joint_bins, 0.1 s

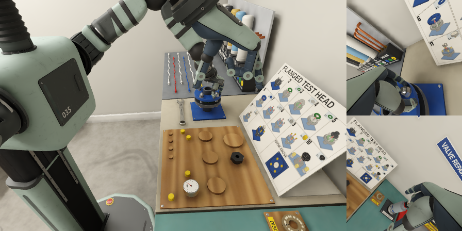R joints 150 21 64 95 71 -20 -18, 508 -104 427, -1 0 -100, 100 1 -1, 61, tips 13 -11 103, 13 89 104, 5 37 62, -9 34 56. L joints 127 19 4 98 35 5 29, 541 395 116, 0 0 -100, -60 -80 0, 20, tips 12 -18 104, 12 -64 106, 6 -37 62, -8 -34 56. Torso joints 738. Base. Camera 464 -390 573, -14 79 -59, 99 13 -6

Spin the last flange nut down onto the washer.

128 128 128 128 128 128 128 192 128 128 128 128 128 128 128 128 128 128 128 128 127 130 126 124 125 127 124 59 128 128 128 129 129 128 128 128 128 128 128 128 128 128 128 128
